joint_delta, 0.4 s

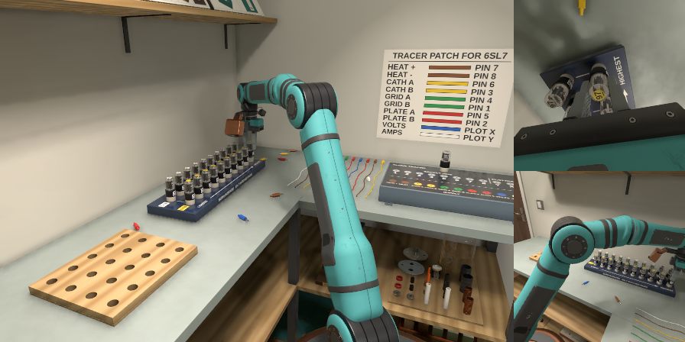R joints 65 26 72 0 82 -133, 426 -770 99, 0 0 -100, -93 37 0, 28. Base. Camera 228 745 514, 11 -94 -33, -99 -11 -2

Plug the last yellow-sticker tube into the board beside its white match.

R497502520495478504473 B500500500
